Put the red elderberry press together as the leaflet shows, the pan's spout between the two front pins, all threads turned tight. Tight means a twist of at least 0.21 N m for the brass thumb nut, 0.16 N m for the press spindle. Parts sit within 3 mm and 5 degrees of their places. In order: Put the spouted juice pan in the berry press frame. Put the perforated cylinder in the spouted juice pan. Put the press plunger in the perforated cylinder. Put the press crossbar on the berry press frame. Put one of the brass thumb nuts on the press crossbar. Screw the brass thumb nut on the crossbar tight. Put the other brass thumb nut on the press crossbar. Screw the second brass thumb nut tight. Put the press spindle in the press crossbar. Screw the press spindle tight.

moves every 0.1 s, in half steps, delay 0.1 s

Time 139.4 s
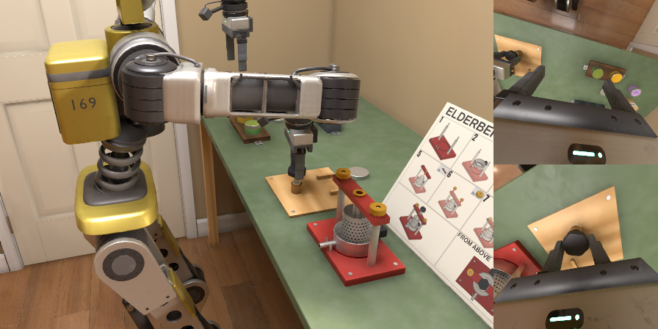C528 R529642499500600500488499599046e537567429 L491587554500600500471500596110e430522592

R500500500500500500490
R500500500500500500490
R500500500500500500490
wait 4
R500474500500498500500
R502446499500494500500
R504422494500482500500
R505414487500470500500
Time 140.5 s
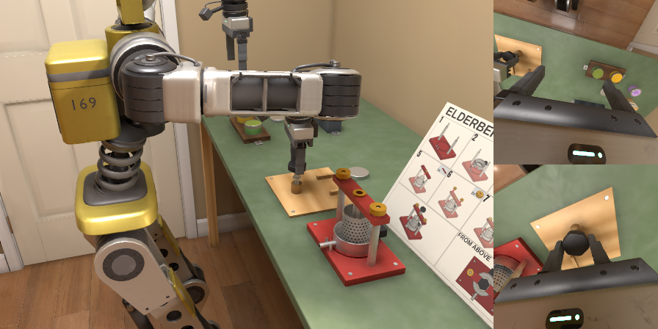C528 R529636499500600501486499599046e537565429 L491587554500600500471500596110e430522592

R510412476500454500500
R515418463500440500500e499452457
R522428449500430500500
R528438438500426500500
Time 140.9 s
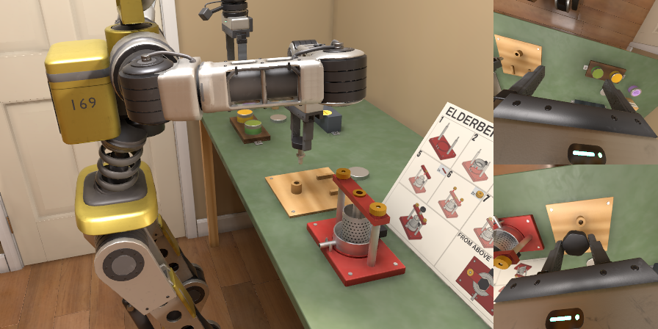C528 R532616492500600501449499586046e537553418 L491587554500600500471500596110e430522592

R531450429500426500500
R533458423500426500500
R536464420499426498500
R537470417497426499500e479490429
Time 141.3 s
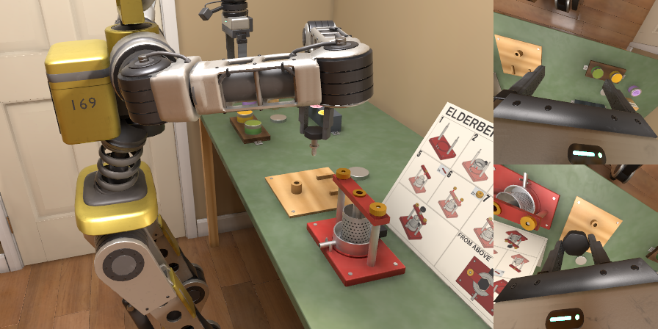C528 R538607479500600501415499553046e535551406 L491587554500600500471500596110e430522592

R537474417498426501500e475490430
R536478415500424500500
R538484415499424498500
R536492415499426498500
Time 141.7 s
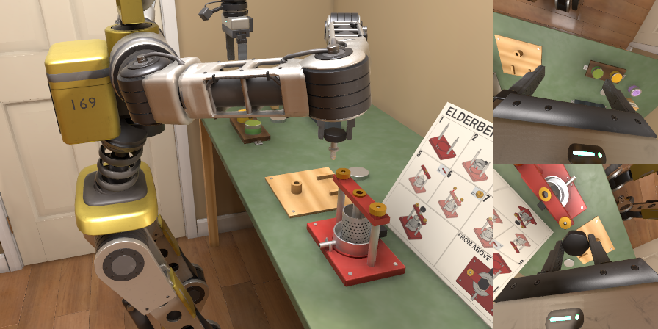C528 R546601461499600501400499502046e530550391 L491587554500600500471500596110e430522592

R533506423500430500500
R529520434500436500500
R521530452499448498500
R514530470499464498500
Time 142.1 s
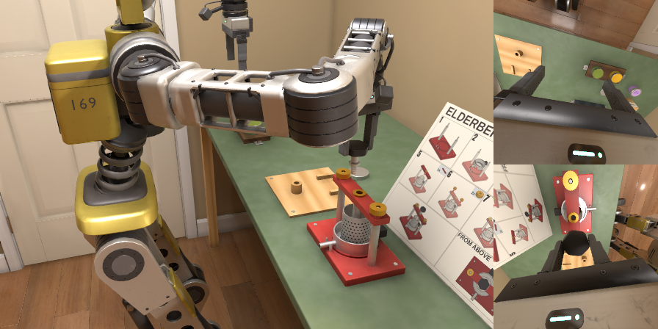C528 R553602445499600501412500453046e524554379 L491587554500600500471500596110e430522592

R507520486500480500500
R503510497
R500504500
hold
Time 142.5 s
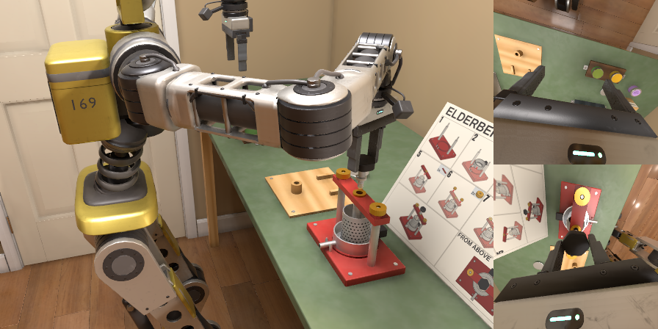C528 R555607441500600501422500438046e522556376 L491587554500600500471500596110e430522592

R500500500
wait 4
R500502500
R500506500497500499500
R500508500
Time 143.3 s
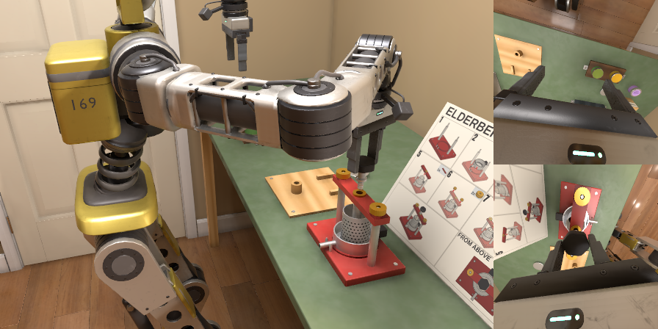C528 R555607441500600501421500438046e522556376 L491587554500600500471500596110e430522592

R499508503
R498508501
R500508500
R502508499
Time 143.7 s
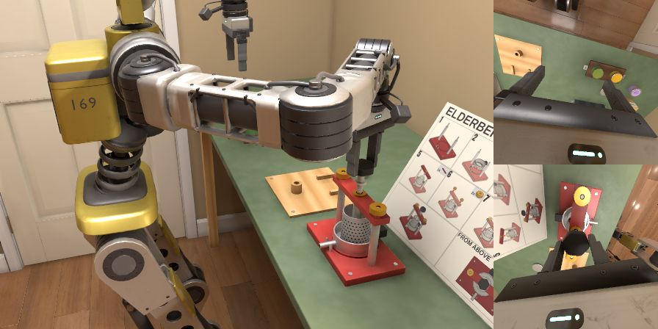C528 R555609441500600500421500438046e523557377 L491587554500600500471500596110e430522592

R500510500
R500508500
hold
hold
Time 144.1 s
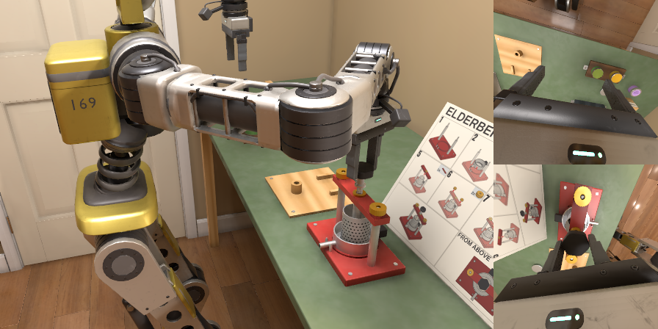C528 R555611441500600500421500438046e523557377 L491587554500600500471500596110e430522592

R500502500500542500500e501496502
R500504500500586500500
R500504500500606500500
R500504500500608500500e501498502
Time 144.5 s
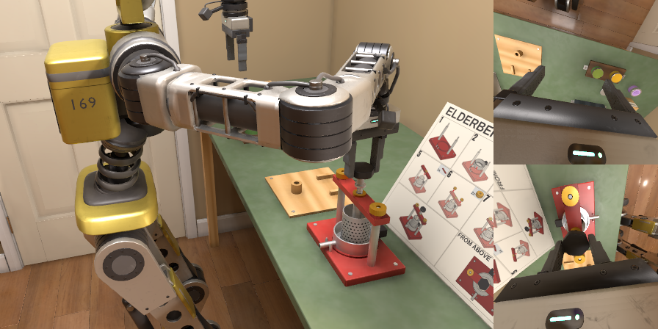C528 R555611441500600500404500473046e523557377 L491587554500600500471500596110e430522592

R500504500500608500500
R501504502500608500500
R501504502500608500500e500496500
R501504502499608498500
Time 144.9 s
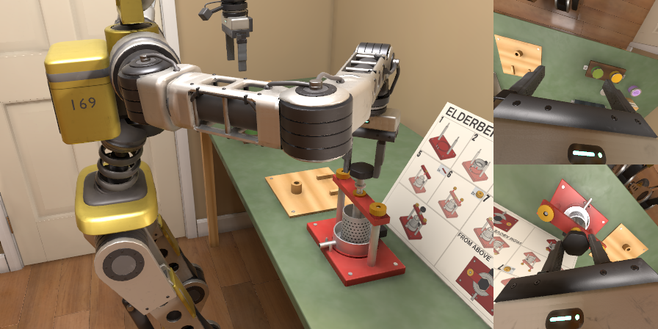C528 R555611441500600500413500550046e523557377 L491587554500600500471500596110e430522592

R501504502499608498500
R501504502499608498500
R501504502499608498500e501496502
R501504502499608498500
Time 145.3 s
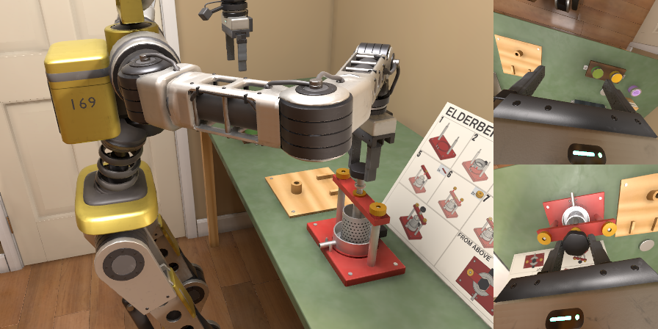C528 R555611441500600500474500597046e523556377 L491587554500600500471500596110e430522592

R501504502500606500500
R501504502500606500500
R501504502500608500500e501496502
R501504502500608500500
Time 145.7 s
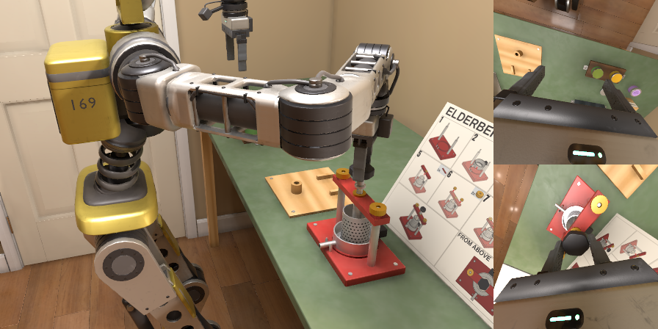C528 R555611441500600500558500581046e523556377 L491587554500600500471500596110e430522592

R501504502500608500500
R500504500500608500500
R500504500500608500500e501496502
R500504500500600500500
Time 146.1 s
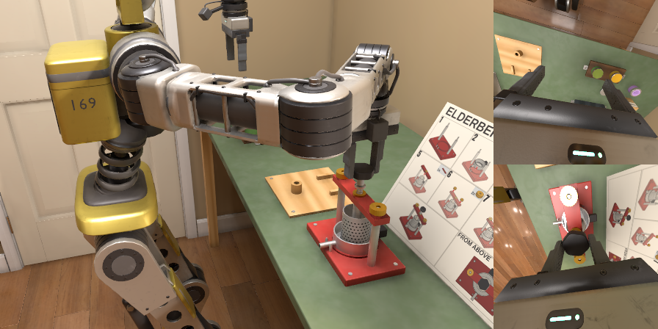C528 R555611441500600500597500525046e523556377 L491587554500600500471500596110e430522592

R501502502500564500500
R501502502500524500500
R500502500500504500500
hold
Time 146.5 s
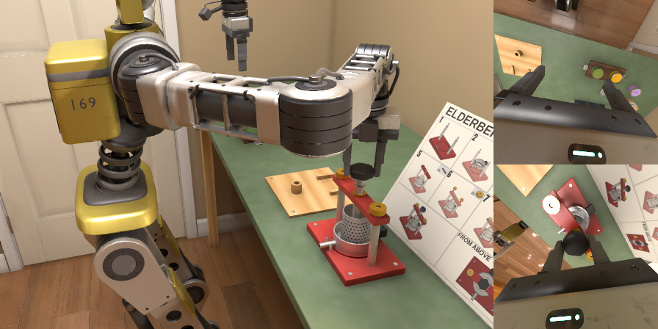C528 R555611441500600500599500487046e523555377 L491587554500600500471500596110e430522592

R500504500500500500510
hold
hold
hold
R500498500500492500500
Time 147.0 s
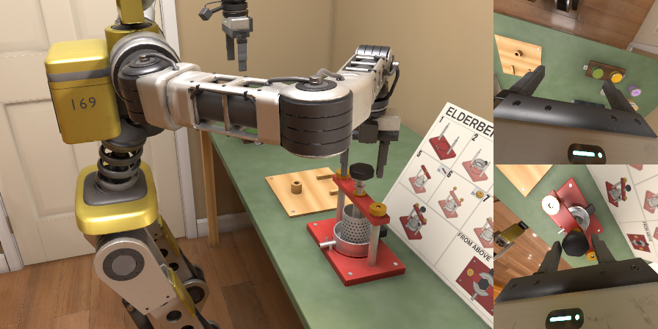C528 R555612441500600500599500487056e523555377 L491587554500600500471500596110e430522592

R500498500500454500500
R501500502500412500500
R500500500500392500500e501498502
R500500500500388500500
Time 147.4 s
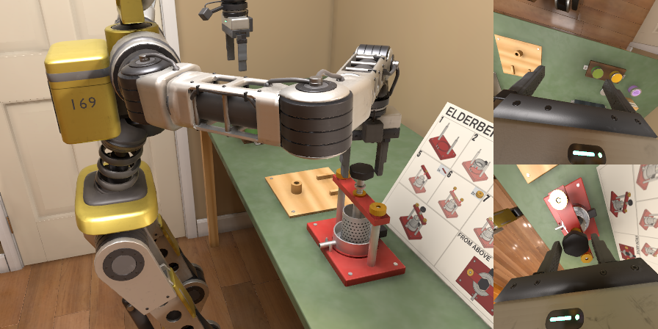C528 R555612441500600500596500529056e523556377 L491587554500600500471500596110e430522592

R500500500500388500500
R500500500500388500500
R500500500500388500500e501498502
R500500500498388501500
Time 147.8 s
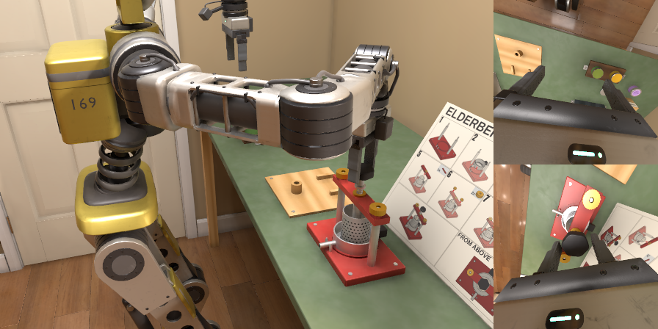C528 R555612441500600500553500585056e523556377 L491587554500600500471500596110e430522592

R500500500500388500500
R500500500500388500500
R499500498500388500500e501500502
R500500500500388500500
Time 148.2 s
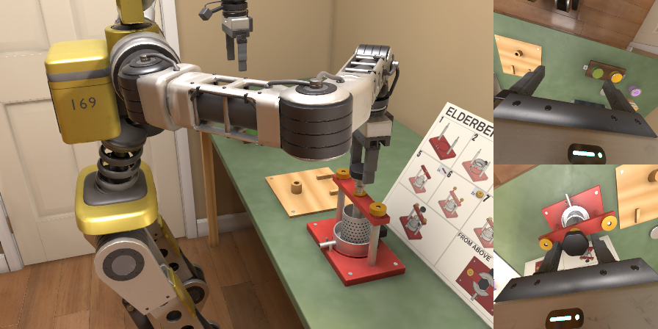C528 R555612441500600500474500597056e523557377 L491587554500600500471500596110e430522592

R500500500500388500500
R500500500500388500500e501500502
R500500500500388500500
R500500500500388500500
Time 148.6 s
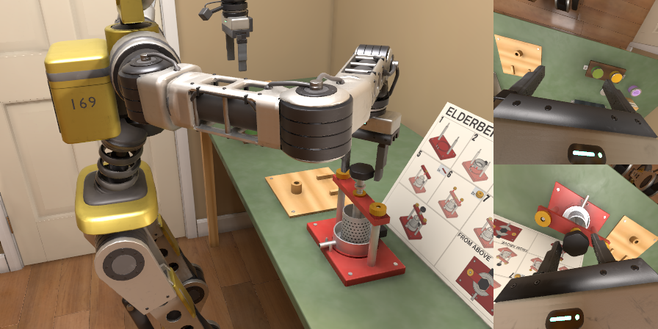C528 R555612441500600500411500546056e523557377 L491587554500600500471500596110e430522592

R500500500500388500500
R500500500500388500500e501498502
R500500500500388500500
R500500500500388500500
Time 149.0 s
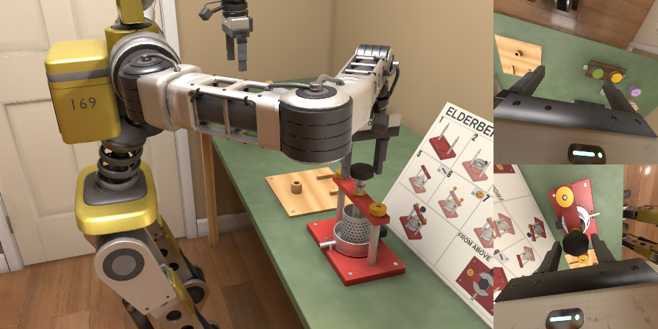C528 R555612441500600500406500467056e523557377 L491587554500600500471500596110e430522592

R500500500500388500500e501498502
R500502500500388500500
R501500502500388500500
R500500500500388500500
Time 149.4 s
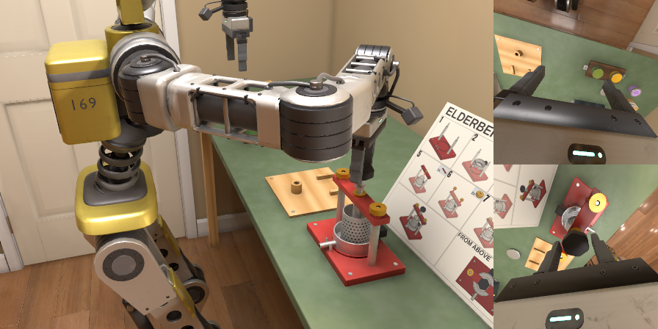C528 R555612441500600500460500408056e523557377 L491587554500600500471500596110e430522592

R500500500500388500500e500498500
R499500498500388500500
R500500500500388500500
R500502500500396500500
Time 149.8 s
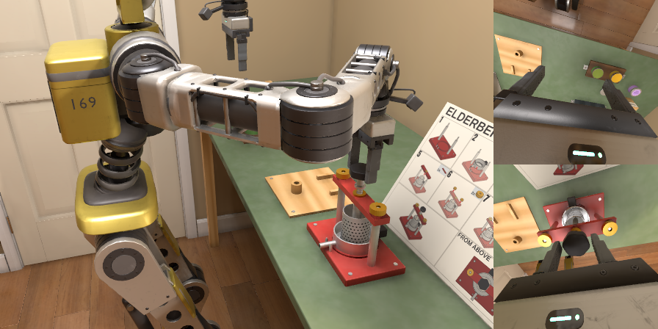C528 R555611441500600500540500409056e523557377 L491587554500600500471500596110e430522592

R500500500500434500500
R500498500
R500500500500496500500
R500500500500500500485
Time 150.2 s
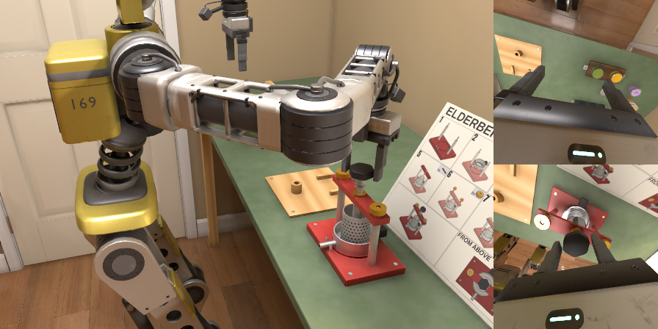C528 R555612441500600500579500439056e523558377 L491587554500600500471500596110e430522592

hold
hold
hold
R500500500500508500500
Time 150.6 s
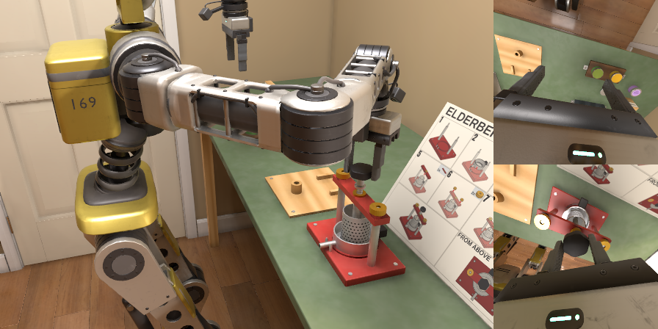C528 R555612441500600500579500439046e523558377 L491587554500600500471500596110e430522592

R500500500500546500500e500492500 Le500502500
R500500500500586500500
R500500500500608500500
R500500500500612500500
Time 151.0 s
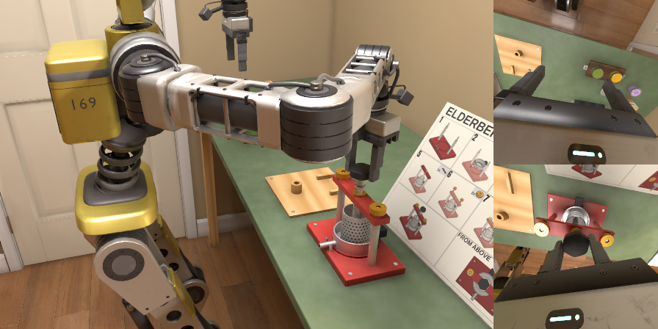C528 R555612441500600500556500417046e523557377 L491587554500600500471500596110e430522592

R500500500500612500500e501496502
R498500501500612500500
R498500501499612498500
R498500501500612500500
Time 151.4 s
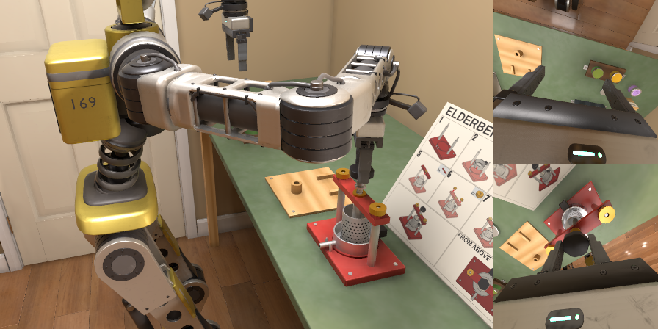C528 R555612441500600500477500403046e523557377 L491587554500600500471500596110e430522592

R499500503500612500500e500496500
R499500503500612500500
R499500503500612500500
R501500502502612499500
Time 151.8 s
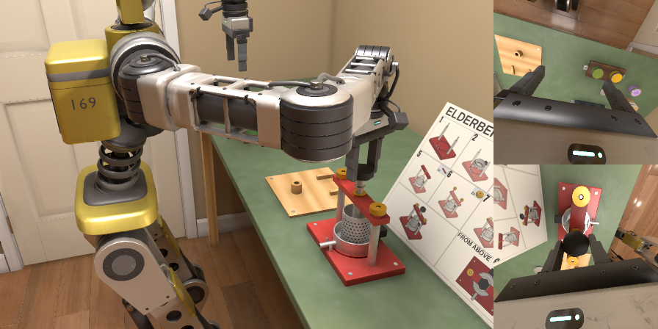C528 R555612441500600499413500450046e523557377 L491587554500600500471500596110e430522592

R501500502502612499500e501498502
R501500502500612500500
R501500502499612498500
R501500502501612497500e501498502
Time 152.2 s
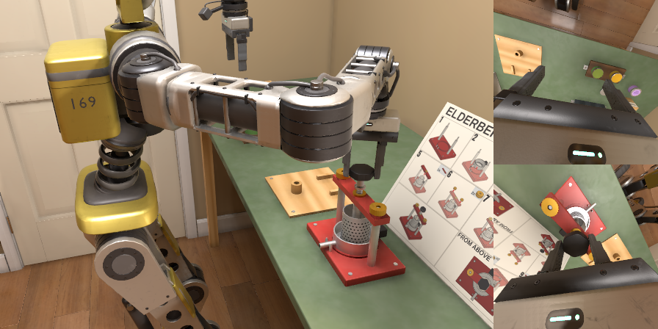C528 R555612441500600499408500539046e523557377 L491587554500600500471500596110e430522592

R501500502501612497500
R501500502499612498500
R501500502499612498500e502496504
R501500502499614498500
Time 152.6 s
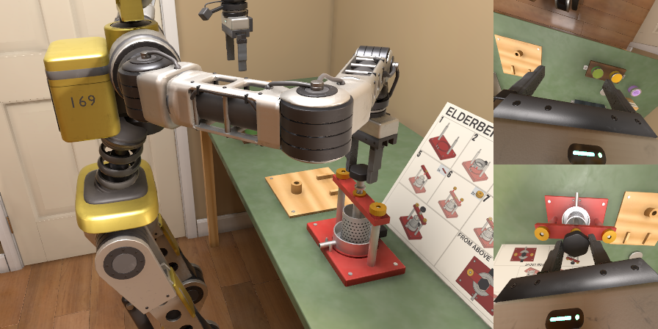C528 R555612441500600500457500590046e523557377 L491587554500600500471500596110e431521592

R503500501499614498500
R503500501500612500500e501496502
R503500501500612500500
R503500501499612498500
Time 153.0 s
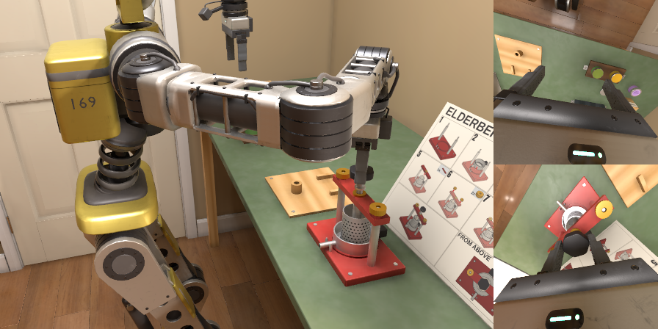C528 R555612441500600500537500593046e523556377 L491587554500600500471500596110e430522592

R502500499499612498500
R500500500500612500500e501496502
R500500500500612500500
R500500500500604500500
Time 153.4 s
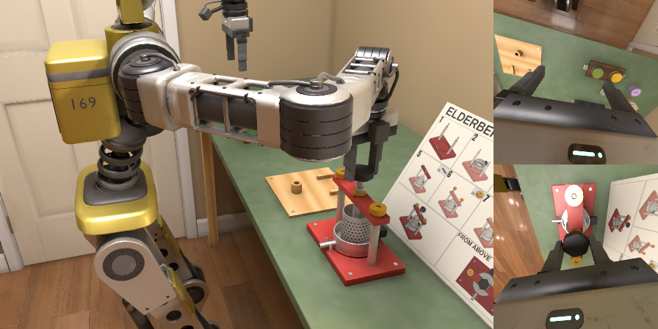C528 R555612441500600500593500536046e523556377 L491587554500600500471500596110e430522592

R500500500500566500500
R500500500500526500500
hold
hold
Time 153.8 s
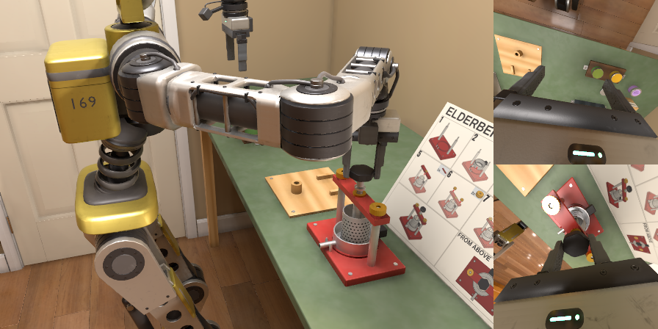C528 R555613441500600500599500487046e523556377 L491587554500600500471500596110e430522592

R500500500500500500510
hold
hold
hold
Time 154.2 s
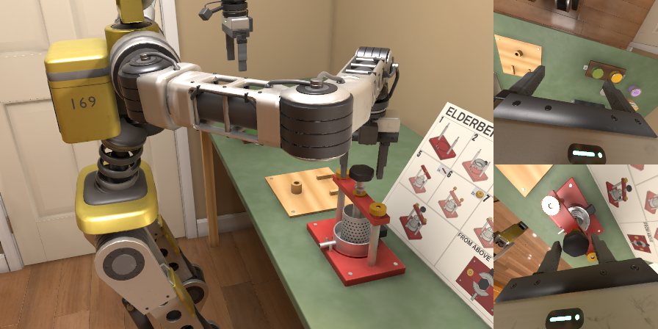C528 R555613441500600500599500487056e523556377 L491587554500600500471500596110e430522592

R500500500500492500500
R500500500500454500500e501496502
R500500500500412500500
R500500500500392500500
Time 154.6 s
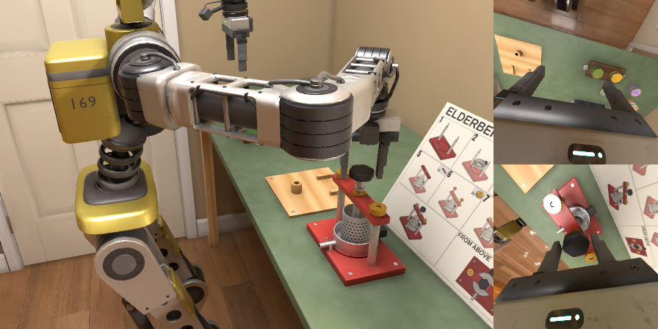C528 R555613441500600500600500500056e523556377 L491587554500600500471500596110e430522592

R500500500500390500500
R500500500500388500500e501498502
R500500500500388500500
R500500500500388500500
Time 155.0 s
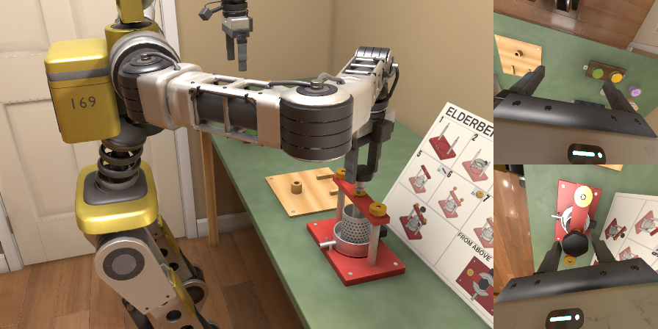C528 R555613441500600500569500572056e523556377 L491587554500600500471500596110e430522592

R500500500500388500500
R500500500498388501500e500496500
R500500500498388501500
R500500500500388500500
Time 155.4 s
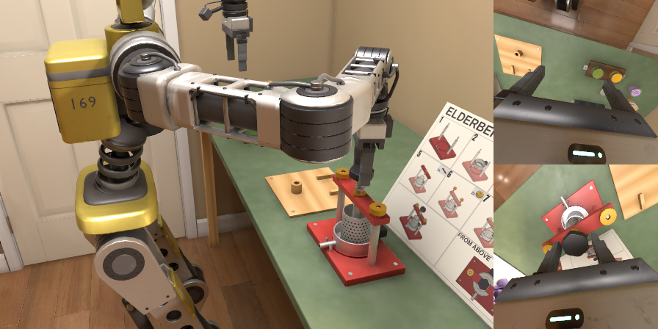C528 R555613441500600500494500600056e523557377 L491587554500600500471500596110e430522592

R500500500500388500500
R499500498500388500500e501500502
R500500500500388500500
R500500500500388500500
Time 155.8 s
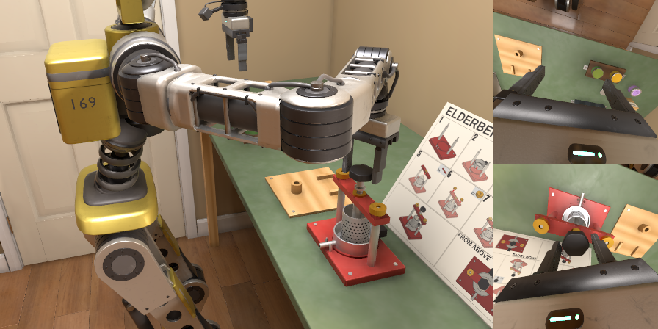C528 R555612441500600500423500564056e523557377 L491587554500600500471500596110e430522592

R500500500500388500500e502500504
R500500500500388500500
R500500500500388500500
R500500500498388501500e500496500
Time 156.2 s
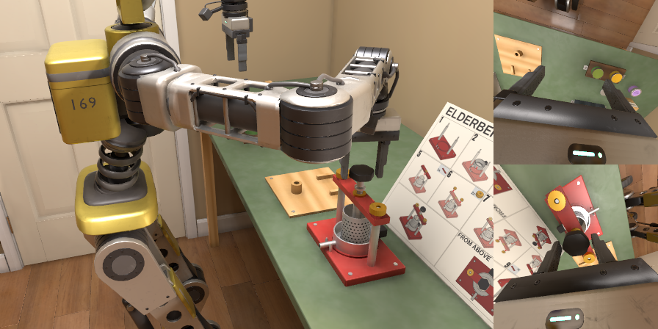C528 R555612441500600500401500487056e523557377 L491587554500600500471500596110e430522592

R500500500498388501500
R501500502500388500500
R500500500500388500500
R499500498500388500500e500500500
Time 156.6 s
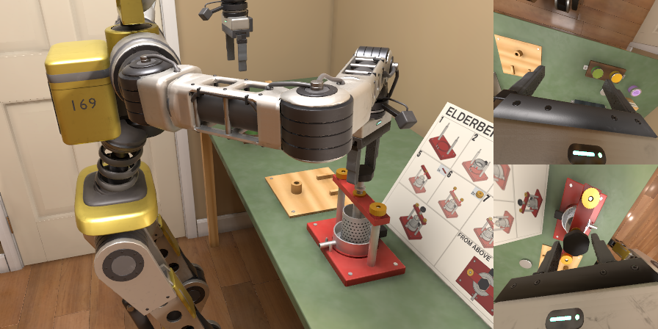C528 R555613441500600500442500418056e523557377 L491587554500600500471500596110e430523592

R500500500500388500500
R500500500500388500500
R500500500500388500500e500498500 Le499502498
R500500500500388500500
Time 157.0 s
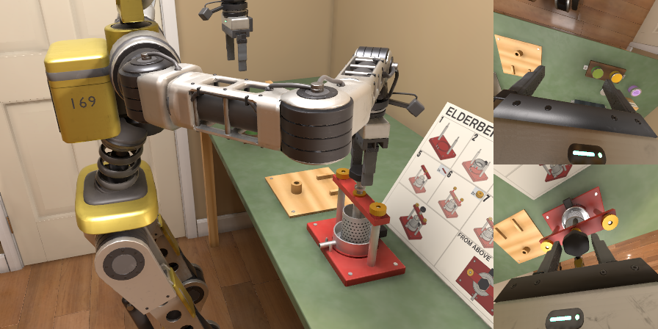C528 R555613441500600500521500402056e523558377 L491587554500600500471500596110e430522592

R500500500500396500500
R500500500501434502500
R500500500500474500500
hold
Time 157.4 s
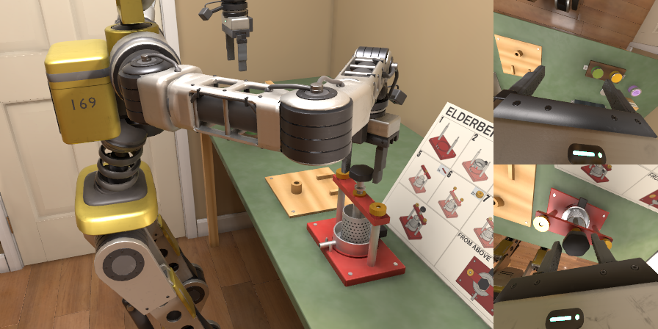C528 R555613441500600500578500437056e523558377 L491587554500600500471500596110e430522591

R500500500500500500485
hold
hold
hold
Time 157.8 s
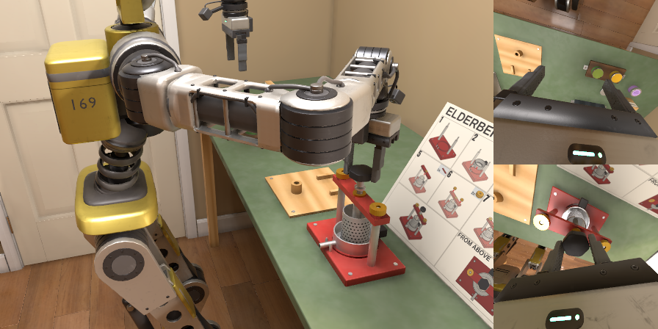C528 R555612441500600500579500439047e523558377 L491587554500600500471500596110e430522591

R500500500500508500500
R500500500500546500494
R500500500500588500500e501496502
R500500500500608500500
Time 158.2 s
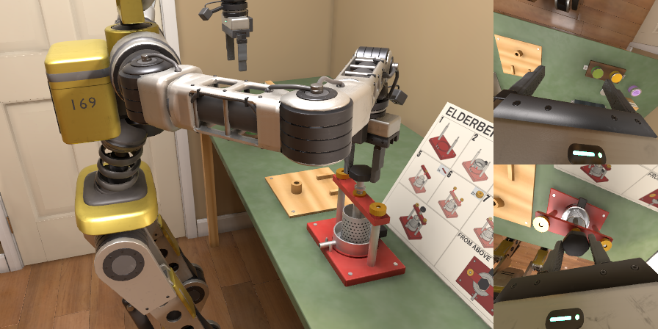C528 R555613441500600500564500423046e523558377 L491587554500600500471500596110e430522591

R500500500500612500500
R500500500500612500500e501496502
R500500500500612500500
R500500500500612500500
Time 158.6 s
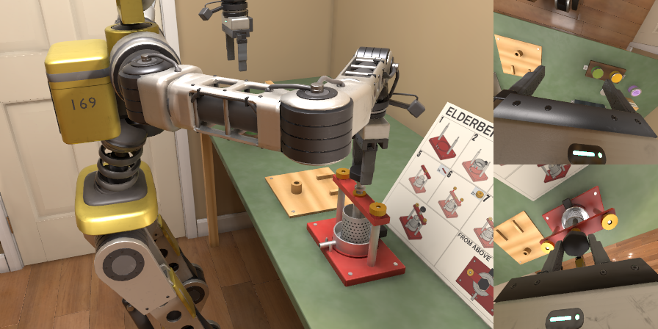C528 R555613441500600500498500400046e523557377 L491587554500600500471500596110e430522591

R500500500500612500500
R501500502500612500500e500496500
R501500502500612500500
R501500502499612498500
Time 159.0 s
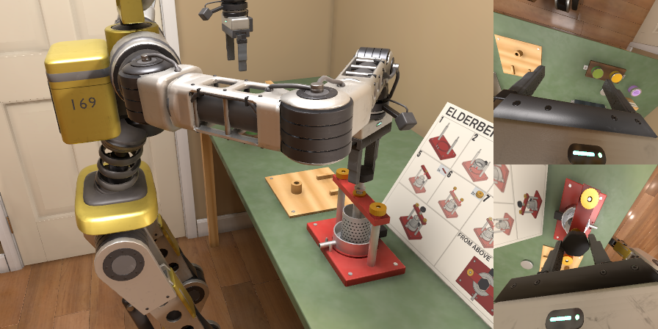C528 R555613441500600500425500433046e523557377 L491587554500600500471500596110e430522591

R501500502499612498500
R501500502500612500500e501496502
R501500502502612499500
R501500502501612497500
